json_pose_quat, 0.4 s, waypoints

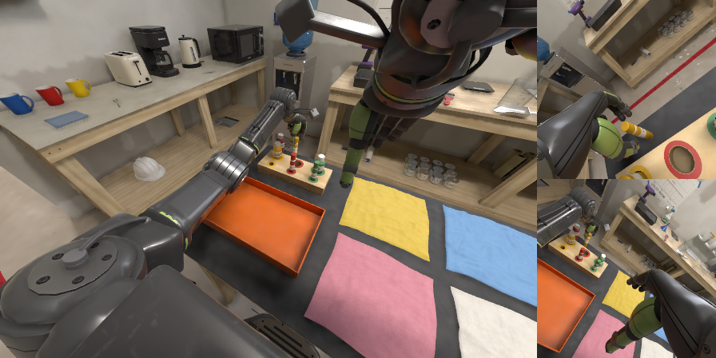R 360 34 343, 0 0 -100, 100 0 0, 96, tips 15 -12 123, 21 106 124, 4 106 125, -13 107 122, -28 104 102. L 716 259 104, 0 0 -100, -100 8 0, 42, tips 15 -19 125, 24 -75 125, 6 -75 126, -10 -40 66, -22 -39 59. Base. Head 30 45. Camera 94 41 520, 62 35 -71, 49 -87 0
{"right": {"position": [0.360, 0.034, 0.343], "rotation": [0.000, -0.708, -0.707, 0.001], "gripper": 0.096, "thumb": [0.015, -0.012, 0.123], "index": [0.021, 0.106, 0.124], "middle": [0.004, 0.106, 0.125], "ring": [-0.013, 0.107, 0.122], "little": [-0.028, 0.104, 0.102]}, "left": {"position": [0.716, 0.259, 0.104], "rotation": [0.002, -0.677, 0.736, -0.001], "gripper": 0.042, "thumb": [0.015, -0.019, 0.125], "index": [0.024, -0.075, 0.125], "middle": [0.006, -0.075, 0.126], "ring": [-0.010, -0.040, 0.066], "little": [-0.022, -0.039, 0.059]}, "base": [0.000, 0.000, 0.000], "head": [0.515, 0.783]}

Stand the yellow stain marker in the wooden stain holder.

{"right": {"position": [0.360, 0.033, 0.343], "rotation": [0.000, -0.708, -0.707, 0.000]}, "left": {"rotation": [0.000, -0.672, 0.740, -0.001], "gripper": 0.030, "thumb": [0.015, -0.025, 0.125], "index": [0.024, -0.070, 0.125], "middle": [0.006, -0.069, 0.126], "little": [-0.021, -0.039, 0.059]}}
